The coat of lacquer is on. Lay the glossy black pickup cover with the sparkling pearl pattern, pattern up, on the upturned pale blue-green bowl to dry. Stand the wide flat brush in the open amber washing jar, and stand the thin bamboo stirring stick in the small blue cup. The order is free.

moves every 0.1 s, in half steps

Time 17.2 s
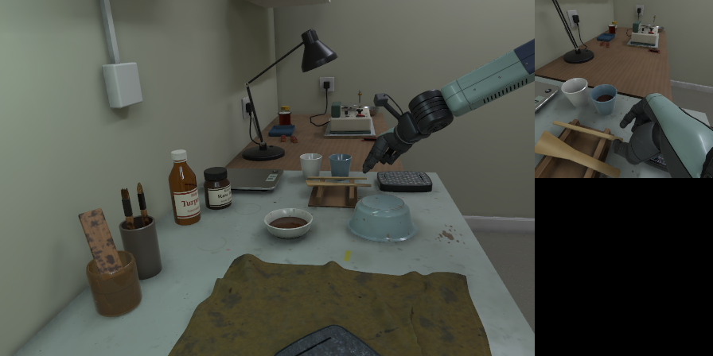C519 R562580490445583513524500597011t515528624i515565625m507544574r490540566l479539559e663492426

R481542504
R483540505
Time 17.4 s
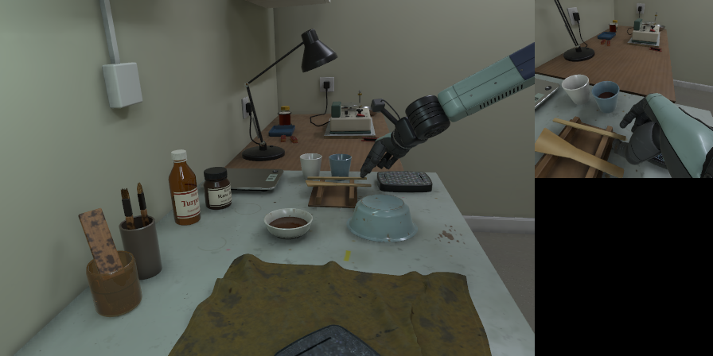C519 R561583490445583513524500597011t515528624i515565625m507544574r490540566l479539559e662495428

R487528504
hold
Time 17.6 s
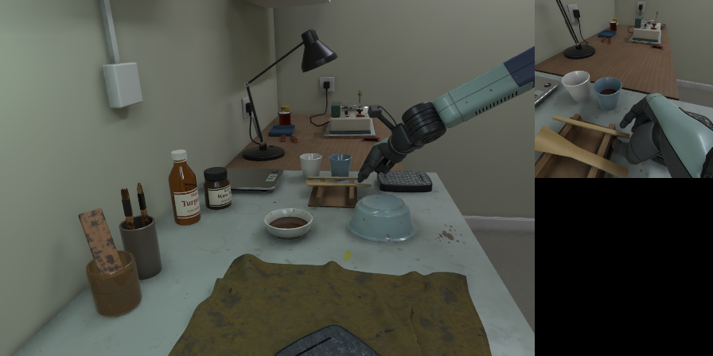C519 R559586490445583513524500597011t515528624i515565625m507544574r490540566l479539559e661498430

hold
hold
Rt500505500i500495500
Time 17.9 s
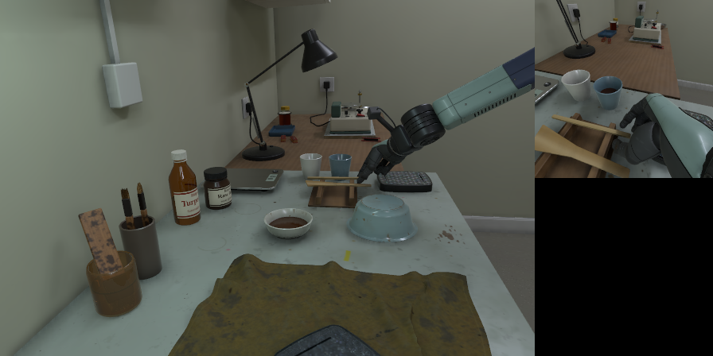C519 R559587491445583513524500597011t515528624i515565625m507544574r490540566l479539559e661499430

hold
Ri500495500
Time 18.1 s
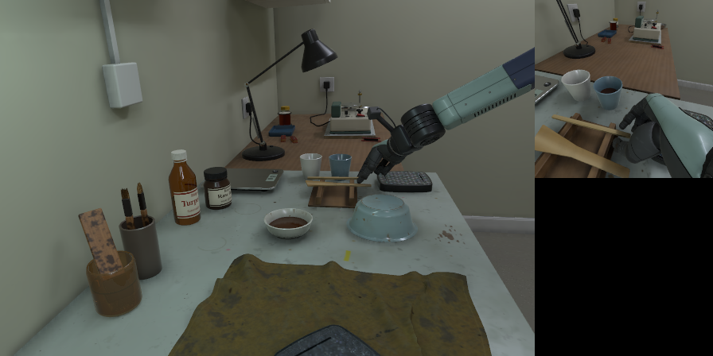C519 R559587491445583513524500597008t515530624i515563626m507544574r490540566l479539559e661499430

Rt500503500i501495500
Rt500503500i501495500
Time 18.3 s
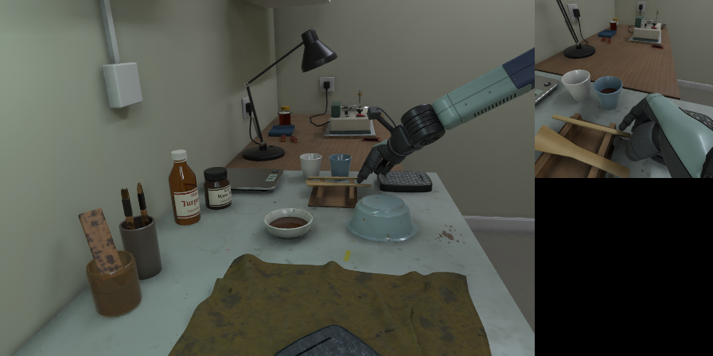C519 R559587491445583513524500597003t515533624i516559626m507544574r490540566l479539559e661499430

Rt500503500i501495500
Rt499503500i500495500
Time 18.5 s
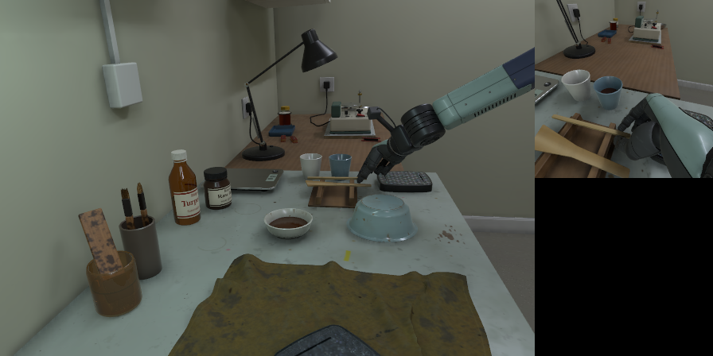C519 R559587491445583513524500597000t516535624i516556626m507544574r490540566l479539559e661499430

Rt499500500i500498500
Rt500504499i500495498m500500499r500500499l500500499
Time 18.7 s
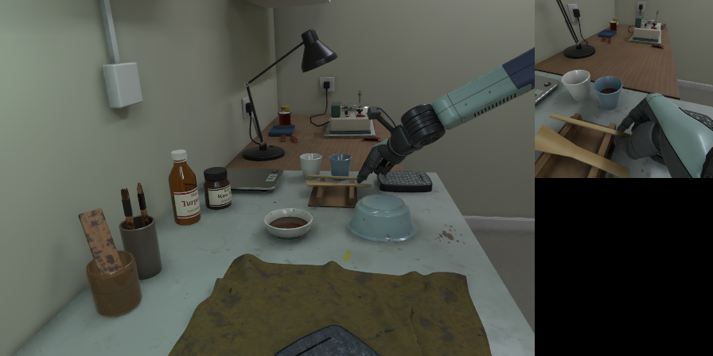C519 R559587491445583513524500597000t515535624i516555626m507544574r490540566l479539559e661499430

Rt501506498i501494497m500500497r500500497l501500497
Rt501508498i501493498
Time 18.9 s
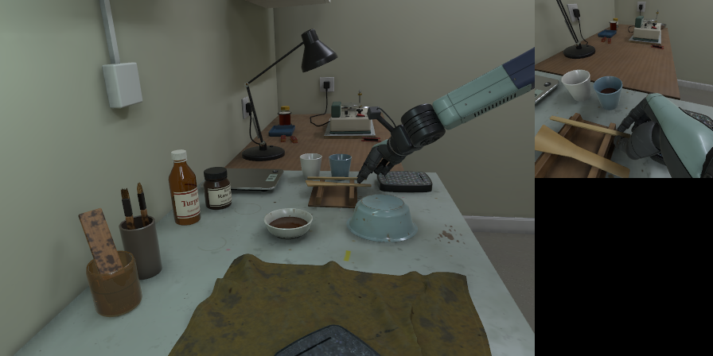C519 R559587491445583513524500597000t515535624i516554625m507544573r490540565l479539558e661499430

Rm500500497r500500497
Rm500500497r500500497l500500498
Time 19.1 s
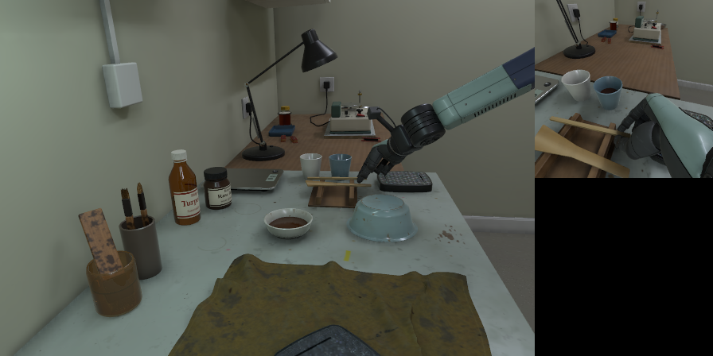C519 R559587491445583513524500597000t515536624i516555626m507544571r490540563l479539557e661499430

Rm500500497l500500498
Ri501493497m500500497r500500497l500500498
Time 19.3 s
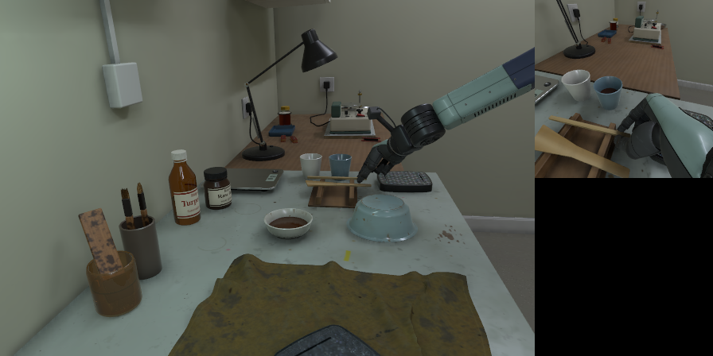C519 R559587491445583513524500597000t515536624i516555626m507544569r490540561l479539555e661499430

hold
R500496500m500500497r500501498l500501499
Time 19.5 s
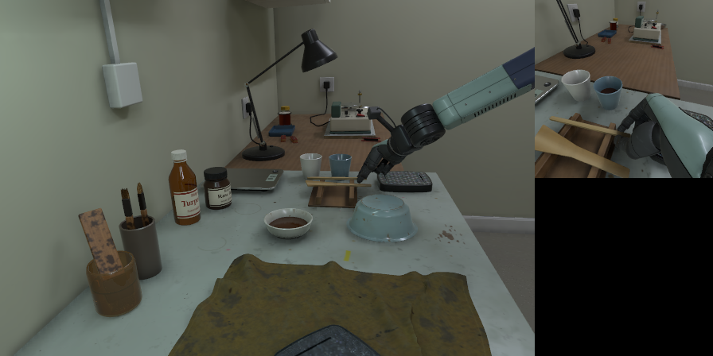C519 R559587491445583513524500597000t515536624i516554626m507544567r490540560l479539554e661499430

R500480500501498496500
R500460502502496490500
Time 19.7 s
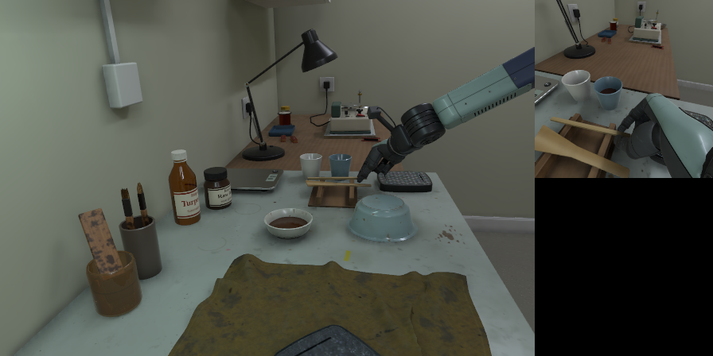C519 R559587491445583513523500597000t515536624i516554625m507544566r490541559l479540554e661498430

R498434508504490480500r499501499l500501499
R497416516504486470500
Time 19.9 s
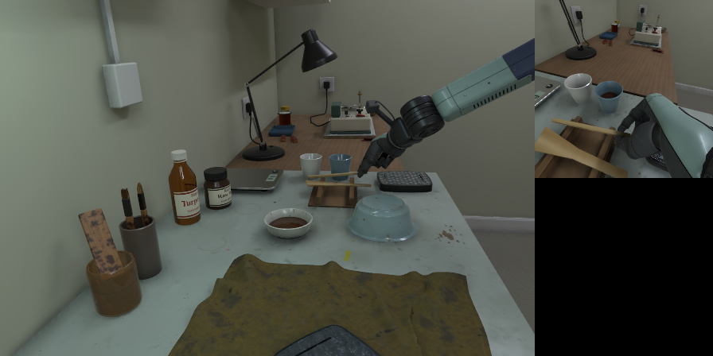C519 R559582491449585513521498598000t515536624i516554625m507544565r490541559l478540554e659493427

R497414526505482464500
R497422534506480460500
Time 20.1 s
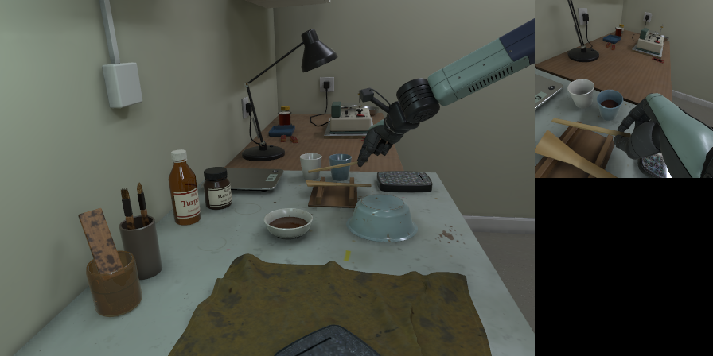C519 R559576492455589512518496598000t515536624i516554625m507544565r490542558l478541553e655485423

R499436538506480460500
R498444540506480460500
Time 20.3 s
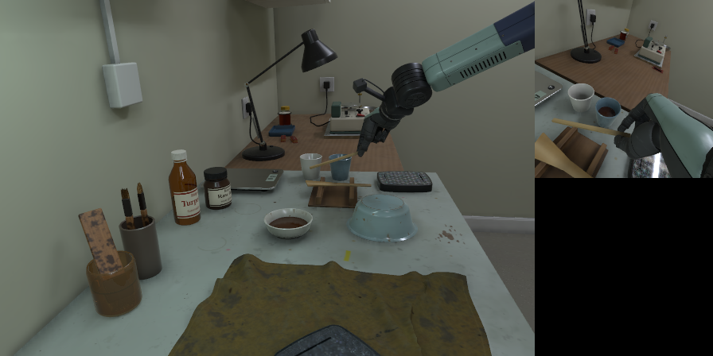C519 R559570495465593511511492599000t515536624i516554625m507544565r490542558l478541553e651481421

R498448540506480460500
R498450540506478458500
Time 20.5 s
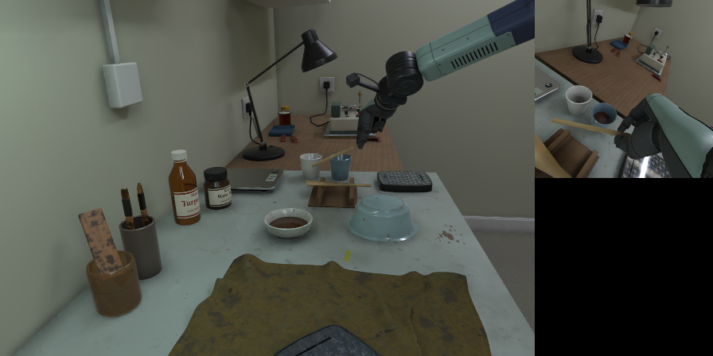C519 R559564499478597511502489599000t515536624i516554625m507544565r490542558l478541553e648480421

R498450540506478458500
R498450540506480458500
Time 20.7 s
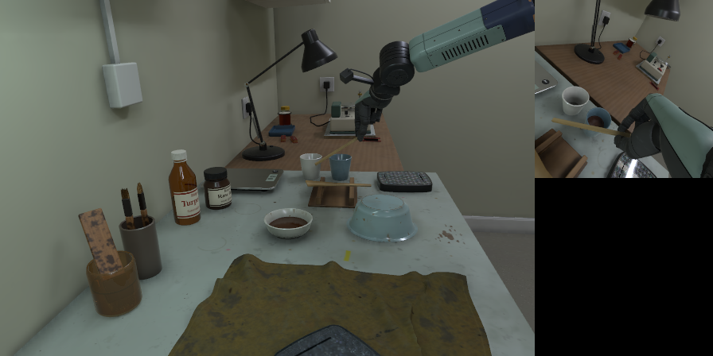C519 R560560503490599511495488599000t515536624i516554625m507544565r490542558l478541553e645480421

R498450540506480460500e467506510
R498450540506480460500e467510512
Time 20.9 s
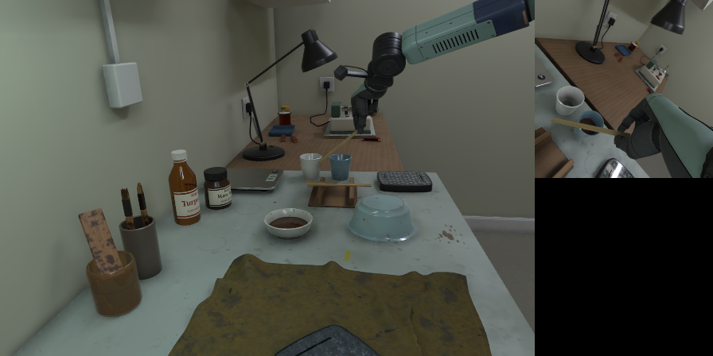C519 R560556507501599513487487598000t515536624i516554625m507544565r490542558l478541553e642480422

R498452540506480460500
R498452540506480458500
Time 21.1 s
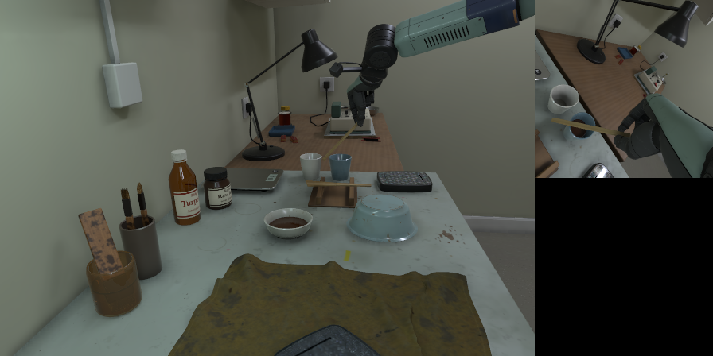C519 R560551510511598515480488597000t515536624i516554625m507544565r490542558l478541553e640481423

R500452541508480459500
R499454538508478461500
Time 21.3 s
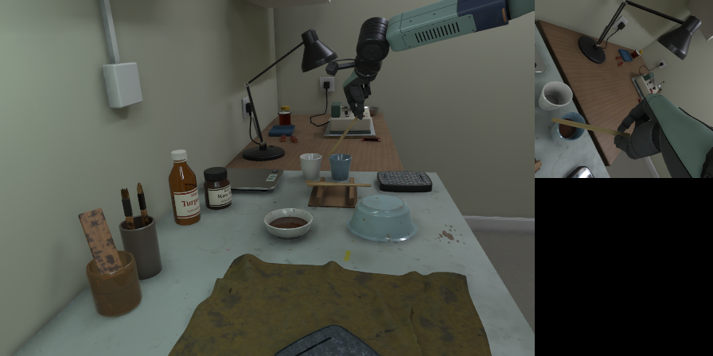C519 R561547514523596517473489596000t515536624i516554625m507544565r490542558l478541553e636481424

R499460536506480460500
R500472533505482464500
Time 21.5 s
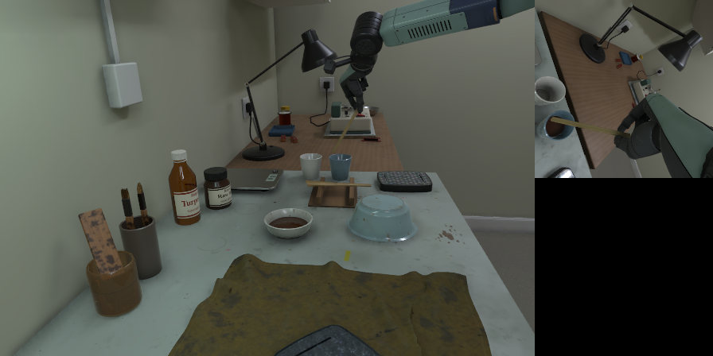C519 R561544516530593520467490594000t515536624i516554625m507544565r490542558l478541553e632482425

R499492524504486470500
R499512514504490478500
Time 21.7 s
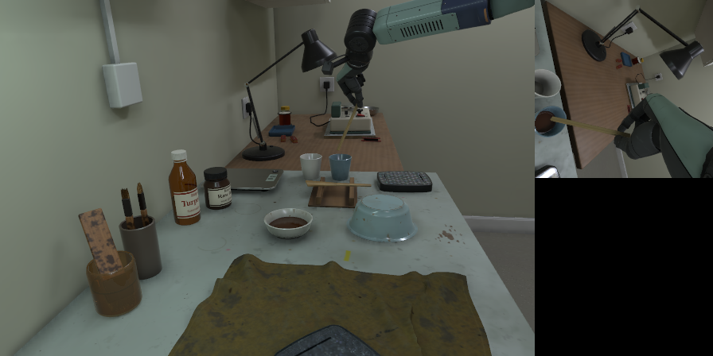C519 R561542520540588524460494592000t515536624i516554625m507544565r490542558l478541553e629483425

R499516506502494488500
hold
